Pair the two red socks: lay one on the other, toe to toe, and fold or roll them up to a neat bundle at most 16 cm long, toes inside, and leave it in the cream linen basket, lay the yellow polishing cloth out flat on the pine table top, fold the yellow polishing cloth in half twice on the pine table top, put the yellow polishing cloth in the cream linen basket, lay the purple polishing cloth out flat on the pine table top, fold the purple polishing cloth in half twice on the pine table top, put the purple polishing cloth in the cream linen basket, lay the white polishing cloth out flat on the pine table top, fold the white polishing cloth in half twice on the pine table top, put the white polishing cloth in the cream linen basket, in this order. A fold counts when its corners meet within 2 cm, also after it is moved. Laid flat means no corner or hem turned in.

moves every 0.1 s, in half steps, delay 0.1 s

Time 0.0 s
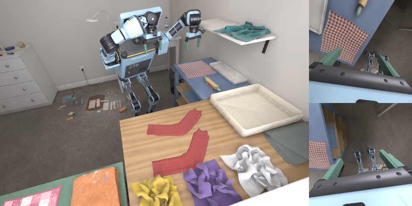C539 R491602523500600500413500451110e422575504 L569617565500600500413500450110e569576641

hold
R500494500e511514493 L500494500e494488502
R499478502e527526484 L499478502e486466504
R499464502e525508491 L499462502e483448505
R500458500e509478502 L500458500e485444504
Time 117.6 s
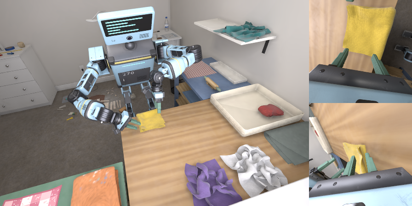C539 R461673410572567518435574483030e363641450 L492662434496596474476524594070e557599492

hold
hold
R511506501
R521510503
R524510504
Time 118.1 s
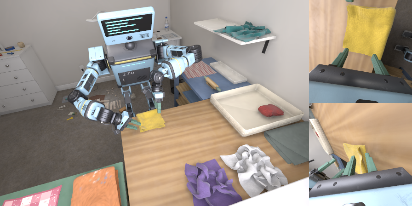C539 R462673410572567518435574483030e364641449 L492662434496596474476524594070e557599492

R522504504
R520502505
R520500505500500500493
R511502501
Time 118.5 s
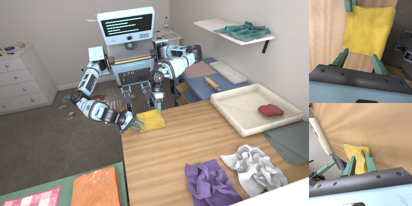C539 R467674411572567518435574483030e367642449 L492662434496596474476524594070e557599492

R500504500500500500486
R494506500
R494506500500500500494
R493506498
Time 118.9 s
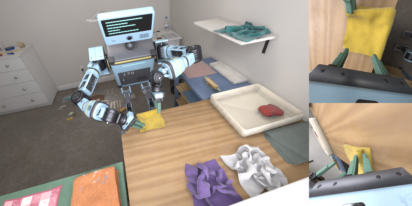C539 R468675411572567518435574483015e368642449 L492662434496596474476524594070e557599492

R495506497500500500495
R496506499
R496506499
hold
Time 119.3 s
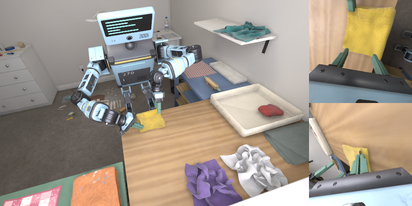C539 R467676411572567518435574483003e368643449 L492662434496596474476524594070e557599492

hold
hold
R497492497500504500500
R493484496500508500500e485484498
R490486494500508500500e484486500
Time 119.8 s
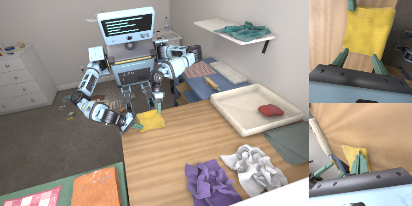C539 R466676410572567517435574484003e367643449 L492662433496596474476524594070e557599492

R492496492500508500500
R492500492500508500500
R492500492500508500500
R492500494500508500500 L500500500
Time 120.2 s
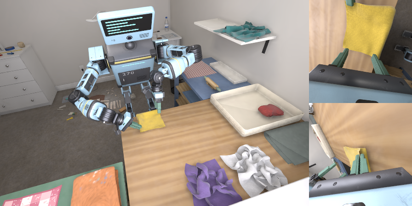C539 R464674409573567513434574488003e364641450 L492662433496596474476524594070e557599492

R492502494500508500500
hold
hold
hold
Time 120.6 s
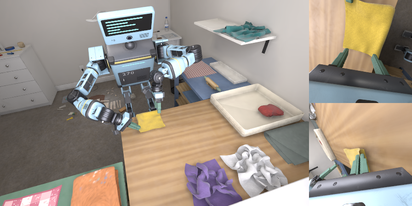C539 R463675408574567509433574491003e362641450 L492662433496596474476524594070e557599492

R502502501
R505506505
R506510507
R505510505
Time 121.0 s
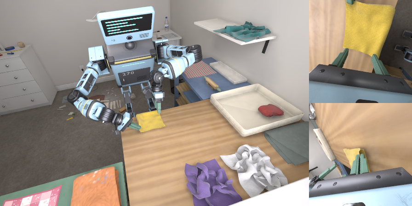C539 R464675408574567509433574491003e362641450 L492662433496596474476524594070e557599492

hold
hold
R500500500
hold
L499502496501500502489
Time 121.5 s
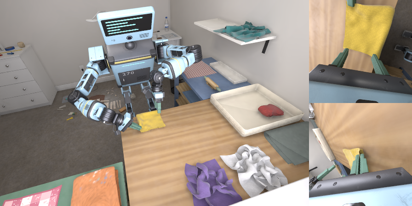C539 R464676409574567509433574491003e362642450 L492662433496596474476524594070e557599492

L489504482505500509500
R502500499 L476508465509502518480
R504500499 L464512450511504526500e475530476
R504502501 L454514438513504532478
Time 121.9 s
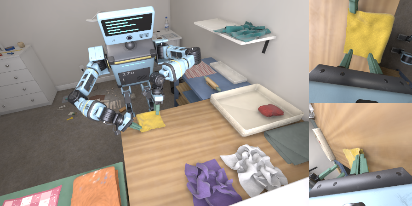C539 R464676409574567509433574491003e363642450 L487664427484597480475516596040e554603488

R504502501 L451514434514504536500
R504502501 L452516436513502534494
L452522453508502523500
R501502502 L453530471503502512500
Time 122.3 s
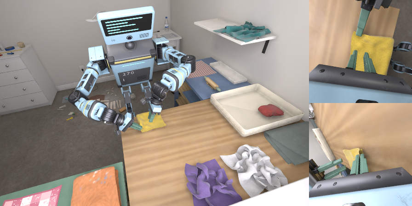C539 R465677409574567509433574491003e363642450 L478667415463592489475502597020e546611483

R501504502 L463532487501500504500
R500506500 L479532493e481512491
L491532496
R500504500 L498528499
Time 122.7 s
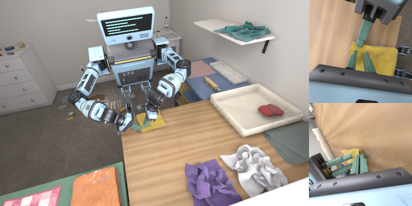C539 R465678409574567509433574491003e363643450 L471675412460591490475500597020e538618479

L500516500
hold
hold
hold
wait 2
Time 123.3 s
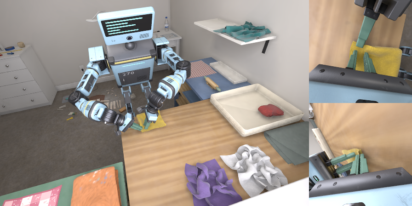C539 R465678409574567509434574491003e363643450 L471677412460591490475500597020e538619479

R500502500
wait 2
R500506500 L501502502
R500510500 L502502501
L516502504
L529502507
L538502509
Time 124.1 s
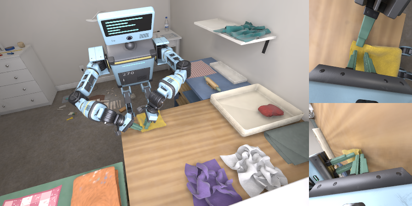C539 R465678409574566509434575491003e363644450 L473676413460591490475500597020e541619480

L538502510
L540502510
L539502508e526494514
L538500509
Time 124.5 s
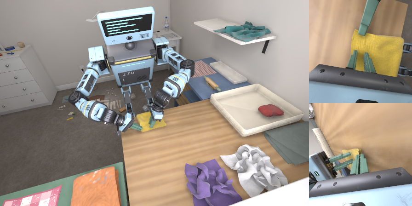C539 R465678409574566509434575491003e363644450 L480676415460591490475500597020e546619483

L538502510
L538502510
L538498509
L533482506
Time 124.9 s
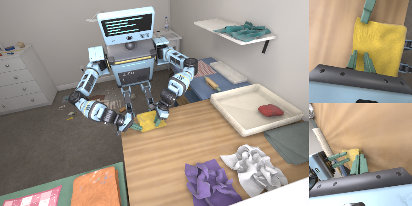C539 R465678409574567509434575491003e363644450 L489676417460591490475500597020e552618486

L526464505
L516454504
L511456501e505472503
L504472499
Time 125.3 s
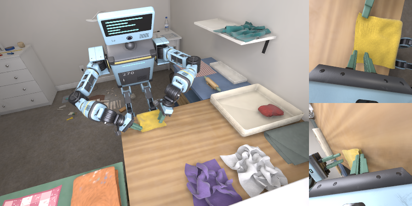C539 R465678409574567509434575491003e363643450 L494670418460591490475500597020e556616489

hold
hold
hold
R500498500
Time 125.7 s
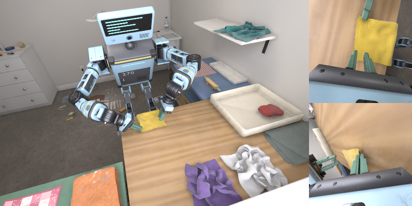C539 R465678409574567509434575491003e363643451 L495666418460591490475500597020e556613489

R502486499 L495502497
R506484500 L473502493
R511492501 L449504487
R511500503 L440508485
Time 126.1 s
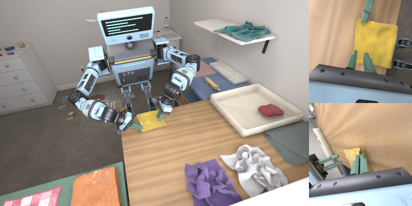C539 R466676409573567509433574491003e364642450 L491667417460591490475500597020e555613488

R509504504 L444508484
R507510502 L455508487
R502514501 L464508491e473498485
R500514500 L471508493
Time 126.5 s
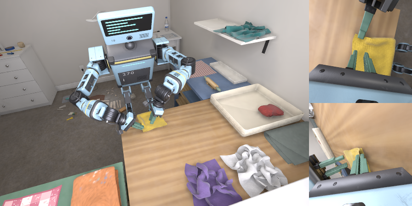C539 R468677410573567509433574491003e365643450 L480669414460591490475500597020e546615483

R500512500 L475508492
L482516495
R500510500 L489528497
L495534497
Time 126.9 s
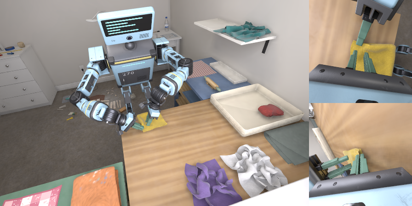C539 R468678410574567509434575491003e365644450 L475671413461591490475500597020e542615481

L499530498
L516518504
L534508510
L544502511e534494518
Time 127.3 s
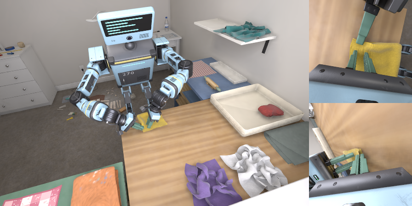C539 R468678410574566509434575491003e365644450 L478676414460591490475500597020e544619482

L544502511
L544502509
L542502511
L544502511
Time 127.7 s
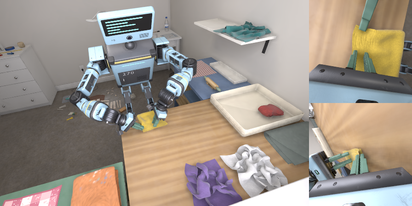C539 R468678410574566509434575491003e365644450 L486676416460591490475500597020e549618485

L542500511500500500503
L535496513499500496500
L529490517497500490505
L516482521493498483500e518466512
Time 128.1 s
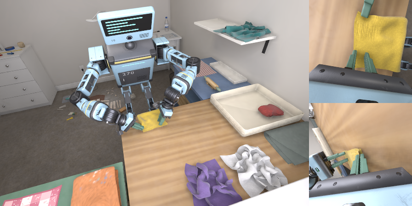C539 R468678410574567509434575491003e365644450 L494676419462592489475502597028e556618489

L504474524492498479506e510454508
L499470525489498476500
L499470525489498476505
L499472527492496477500
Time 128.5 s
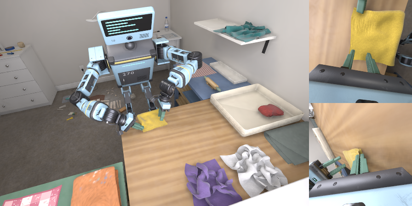C539 R468678410574566509434575491003e365644450 L496669425479596481475514596039e559608492

L500470525492496477505
L499474521492498479500
L498480517493500483500
L499488511497500490500
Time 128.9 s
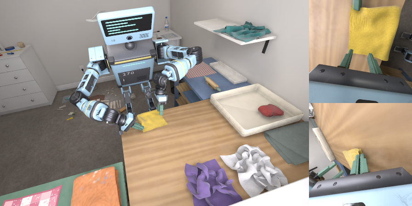C539 R468678410574566509434575491003e365644450 L495664429493597475476523594044e558602492

L499496502499500496500
hold
hold
R502506499501500502510 L502502499
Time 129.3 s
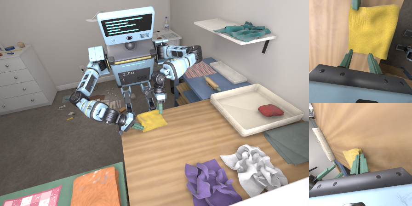C539 R468678410574567509434575491003e365644450 L495663430496596474476525594044e557600492

R504500501501500502514
R502500501
R496500499
R483500498e485490500
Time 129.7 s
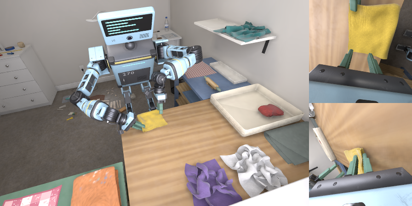C539 R469677410574567509434575491016e366643450 L495663430496596474476524594044e558600492

R468496496
R462478496
R467462501500498500500
R479460506494488502500
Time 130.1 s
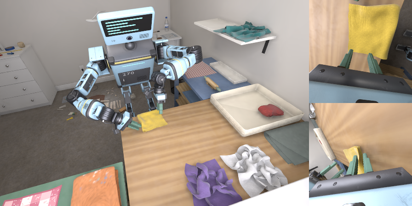C539 R461672409574567510434574491017e360640450 L495663430496596474476524594044e557600492

R488470508486478504500
R498484509483472505500
R504494507481468505500
R506498507481468507500
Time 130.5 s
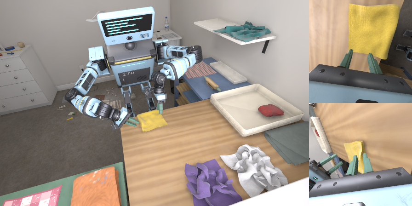C539 R460668411570570514435571473017e360638449 L495663430496596474476524594044e558600492

R506498507481468507497
R506500509481468505497
R506500507481468505500
R506498507481468505500e523484492
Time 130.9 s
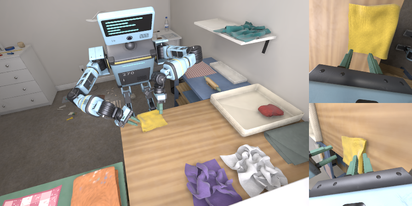C539 R461668412562576520441562448017e365636447 L495663430496596474476524594044e558600492

R506498507481468507500e523480492
R506498507481468507500e523482492
R503500505481468505500
R503498505481468505500
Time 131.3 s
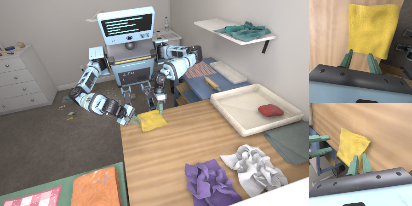C539 R463667414553582523454550427014e370633445 L495663430496596474476524594044e557600492

R505498505481468505500
R506500507481468505500
R506500507481468507500
R505498505481468507500
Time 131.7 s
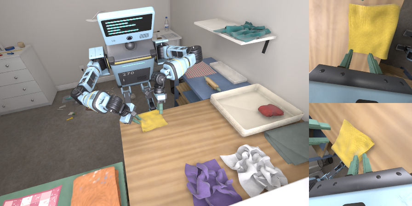C539 R464667415543588522475535410014e376630444 L495663430496596474476524594044e558600492

R505498505481468505500
R503498503481468505500
R505498505481468505503
R505498503481468505500e515478496
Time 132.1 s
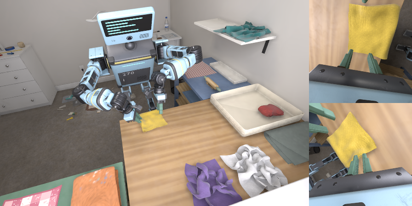C539 R465667416534592519497521402014e380627443 L495663430496596474476524594044e557600492

R505498503481468505500
R505496503481468505495
R505498505481468507494
R507498502479468506500
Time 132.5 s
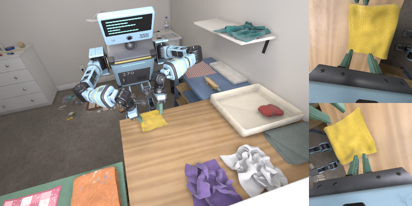C539 R466666416527595514517509402011e382624443 L495663430496596474476524594044e557600492

R507498502481468505500
R505498503485474504500
R502498501488480503500
R502500501494490502500
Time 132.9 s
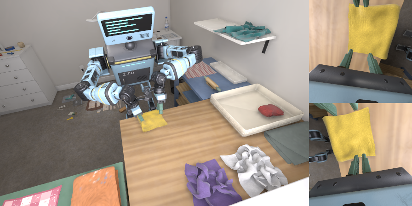C539 R467666417521598506538498408011e385622443 L495663430496596474476524594044e557600492

hold
R500500500
R499500498500500500500
hold
R501500502 L498500501
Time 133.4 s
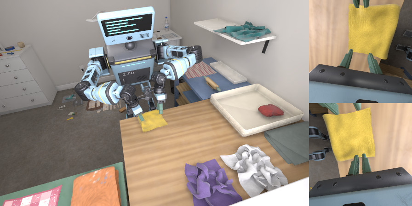C539 R467666417520598505541496409011e385622443 L495663430496596474476524594044e557600492

R503500505500498500500 L492500508491498496500
R506502509498496501503 L484502519481498493500
R510504514498492501500 L478504527472498489500
R513506517498492501494 L475506532465498487500e489480497
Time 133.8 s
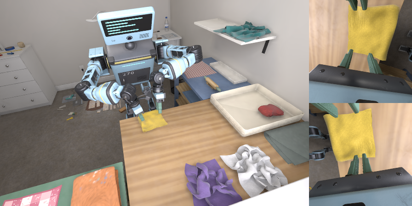C539 R468666418520598505542496409014e385622443 L494664432499595468476531592044e558599492

R515506519498492499500 L472506534463498485500e480486489
R515504519498490499500 L470504535465496485500e474494480
R515504517498490501500 L470502535465496487500e462500473
R515504517500490500495 L470502535463496487500
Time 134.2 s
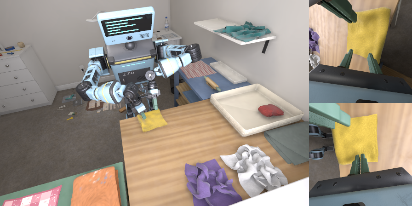C539 R471667422520598505548494413005e387623443 L488665440509582444479557580044e554597490

R515504517499492498500 L472502534463498485500
R515506517498492499500 L472504533463498485500
R514510515498494501500 L474512526463498487500
R515514510500496500500 L476520517464498489500
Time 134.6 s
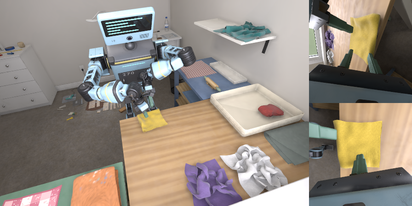C539 R475668426520598505554493416000e390624443 L481666448519559422485580558044e538601480

R516518506500498500500 L478526510464498489500e416542467
R518522505 L479530506462500490500
R516522506 L480530503464500491500
R513520503 L483530505471500493500e398508484
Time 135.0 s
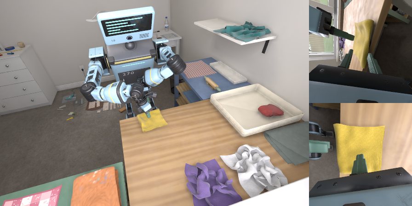C539 R478671427520598505556493417000e393625443 L477670450523537410491593536044e524608475

R513522501 L490522492478500494500e388468491
R511532503 L497512474482500495500e429480498
R507532511 L503508472491500496500e475496500
R497518521 L503504487498500499500e500504500
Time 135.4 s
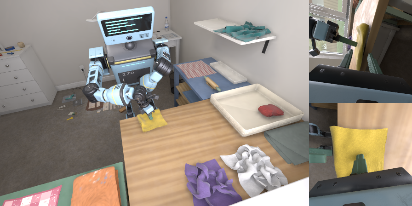C539 R481677428520598505556493417000e395628444 L474675448524518405495598518044e506608473

R492506531 L499500496e502498499
R490506534
R493506527
R495506514
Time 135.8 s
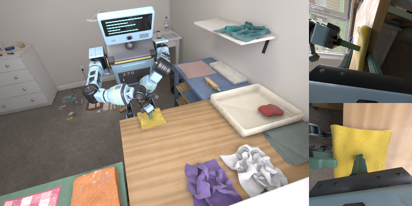C539 R480678433520598505555492417000e393629444 L475676446524517404496599516044e505608473

hold
hold
L500500500500500500460
L500500500500500500460
L500500500500500500460
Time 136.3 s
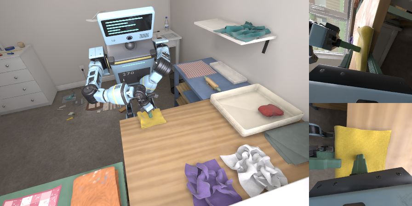C539 R480678435520598505555492417000e392629444 L475676446524517404496599517044e505608473

L500500500500500500469
hold
hold
hold
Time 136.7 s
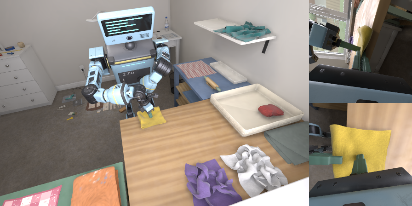C539 R480678435520598505555492417000e392629444 L475676446524517404496599517004e505608473

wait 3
R486482495e489486497
R472456487e478472494 L500498500502500501500
R449440472501494502500e459464493 L502490499511500503500
R427440462503488503500 L503480497520498505500
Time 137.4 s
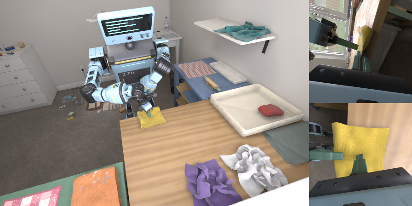C539 R477674433520598505555493417000e390627443 L475676446524518405496598517004e505608473

R413446455503484505500 L503470497526498505500
R411454454504482507500 L503464497531500508500
R416460458504484507500 L506460498534500510500
R427468466503488505500 L508458498534500510500
